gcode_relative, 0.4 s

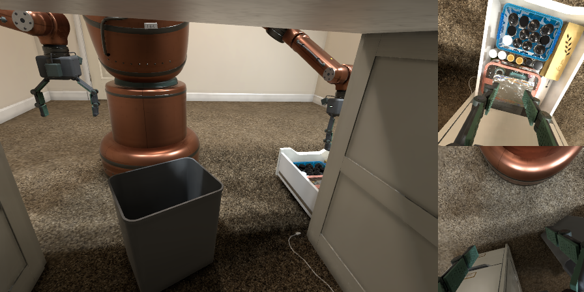R 400 -199 422, 0 0 -100, 0 100 0, 138. L 454 760 312, 16 -1 -99, 0 100 -1, 55. Camera 1183 144 660, -89 17 -41, 17 98 5

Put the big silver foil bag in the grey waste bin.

T2 G91 G1 X-0.9 Y3.4 Z-3.9
